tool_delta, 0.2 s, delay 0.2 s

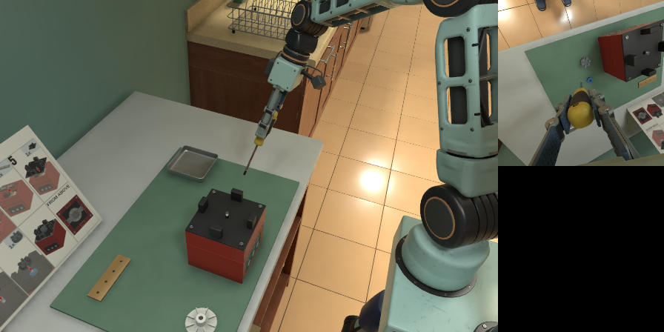R 70 620 839, -29 94 -18, -36 -29 -89, 31. Base. Camera 855, 3 67 74, 100 -5 0

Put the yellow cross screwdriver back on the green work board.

R511446539468473594469
